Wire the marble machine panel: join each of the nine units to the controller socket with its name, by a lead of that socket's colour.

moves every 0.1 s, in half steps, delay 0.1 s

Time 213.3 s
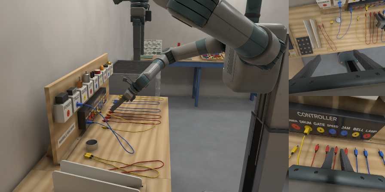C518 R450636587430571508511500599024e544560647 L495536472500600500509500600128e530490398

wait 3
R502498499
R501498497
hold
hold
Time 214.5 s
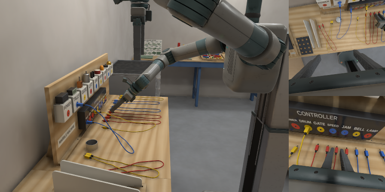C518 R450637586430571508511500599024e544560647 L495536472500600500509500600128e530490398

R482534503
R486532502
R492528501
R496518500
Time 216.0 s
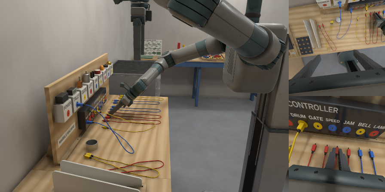C518 R446644587430571508511500599012e543565643 L495536472500600500509500600128e530490398

R535424497e504458526
R546398497e507446534
R551384488e506444532
R547380479e498444522
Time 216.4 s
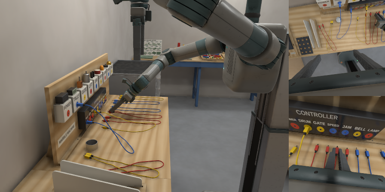C518 R450636586430571508511500599012e544560647 L495536472500600500509500600128e530490398

R534402445e477462492
R518430411502498499500e454482456
R500464382e433500419
R490486368e427512400
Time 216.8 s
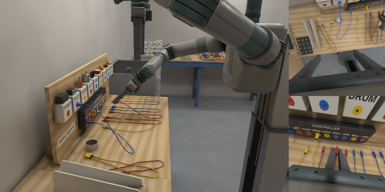C518 R456619580430571507511500599012e542553648 L495535472500600500509500600128e530490398

R484500364e429520388
R483506362500498500500e436526384
R483506362e441524381
R482508365e447522379
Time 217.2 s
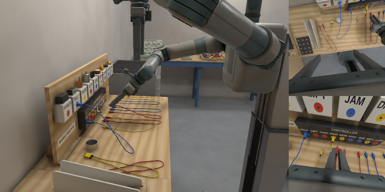C518 R454618559430571508510499599012e531555632 L495536472500600500509500600128e530490398

R480518375499498503500e457526384
R476532391e468528394
R475542428
R478544461
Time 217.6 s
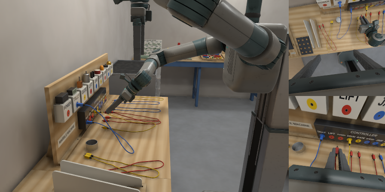C518 R450621538430571507509499600012e523559613 L495536472500600500509500600128e530490398

R487532488
hold
hold
R503500501
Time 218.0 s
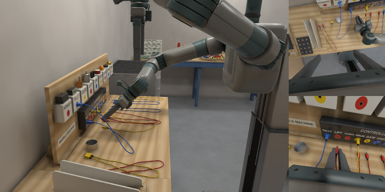C518 R447627533429570507509500600012e523562607 L495536472500600500509500600128e530490398

hold
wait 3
R503498503
hold
hold
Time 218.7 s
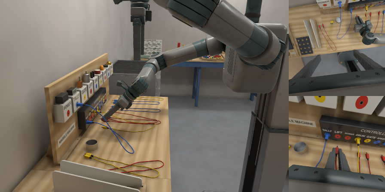C518 R447628533429570507509500600012e523563607 L495536472500600500509500600128e530490398

R482498503
R460498501
R441496502
R434496503e487484473
R441496504e488484475
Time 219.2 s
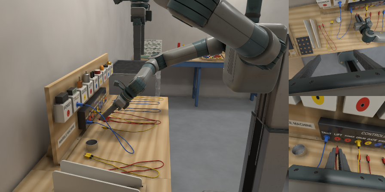C518 R442628533429570507509500600012e522562606 L495536472500600500509500600128e530490398

R450498505e490490476
R457498506
R464498506
R468498506
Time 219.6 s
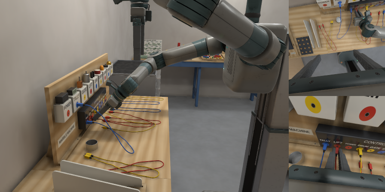C518 R434628533430571506509500600012e520560602 L495536472500600500509500600128e530490398

hold
hold
hold
hold
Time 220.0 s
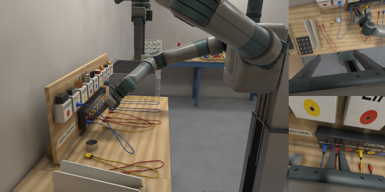C518 R432627533430571506509500600012e520560601 L496535472500600500509500600128e530490398

R496500506
R506498504
R508496503
hold
R508496503
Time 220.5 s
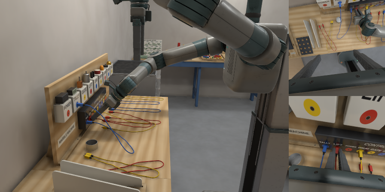C518 R432627533430571506509500600012e520560602 L495536472500600500509500600128e530490398

R508496503500500500500
hold
hold
R503496503
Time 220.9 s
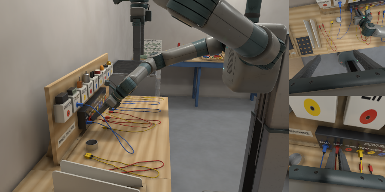C518 R432627533429570506508500600012e520561602 L495536472500600500509500600128e530490398

hold
hold
hold
R505496502500500500512
hold
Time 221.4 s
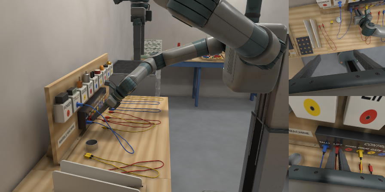C518 R432627533429571506508500600012e521561602 L495536472500600500509500600128e530490398

hold
R503498501
R510492503
R527476504500502500500
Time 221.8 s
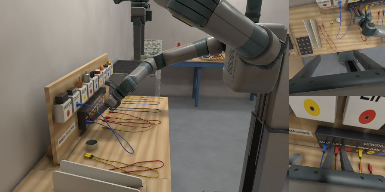C518 R432627534429571506508500600024e521560602 L495536472500600500509500600128e530490398

R547462520
R558458554
R562464594500502500476e526478602
R558474623e538478621
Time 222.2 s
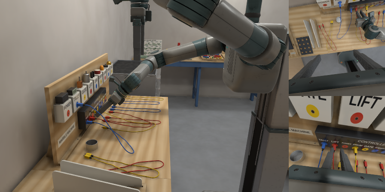C518 R439622537429570507509500600024e521559607 L495536472500600500509500600128e530490398

R554482638e549480627
R549486644e558480628
R548488645500502500500e565480625
R548488645e569476619
